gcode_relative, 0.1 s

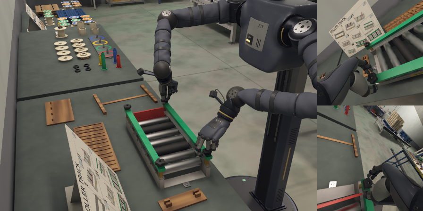R 459 -162 115, -1 -1 -100, -59 -81 1, 40, tips 15 19 124, 24 74 126, 6 74 125, -10 41 66, -21 39 60. L 460 261 115, 0 0 -100, -98 -20 0, 41, tips 15 -19 125, 24 -74 126, 6 -75 126, -10 -40 66, -21 -39 60. Base. Camera 942 1092 830, -29 -82 -49, -94 35 -2

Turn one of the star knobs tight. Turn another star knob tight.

T1 G91 G1 X0.9 Y-1.7 Z-0.1 A0.0 B0.0 C0.0 S33.7
T1 M100 (thumb) 0.1 4.9 0.0
T1 M100 (index) 0.4 -5.4 0.0
T1 M100 (middle) 0.0 -4.9 0.0
T2 G91 G1 X-0.7 Y-0.4 Z-0.2 A0.0 B0.0 C0.0 S33.2
T2 M100 (thumb) 0.3 -5.9 0.0
T2 M100 (index) 0.8 7.4 0.0
T2 M100 (middle) -0.3 5.2 0.0
